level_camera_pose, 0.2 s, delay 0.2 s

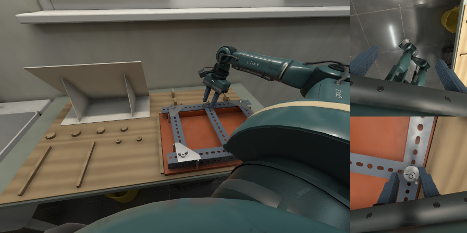R 157 385 513, -19 97 -12, -52 0 86, 39. L -441 191 -119, 0 100 1, 22 -1 98, 110. Base. Head -39 43. Camera 480, 0 68 73, 100 0 0
R539596378481597488448500586039 L390548220500600501522499598110 B500500500 E500500

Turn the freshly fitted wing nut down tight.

R539597379498600495414501551039
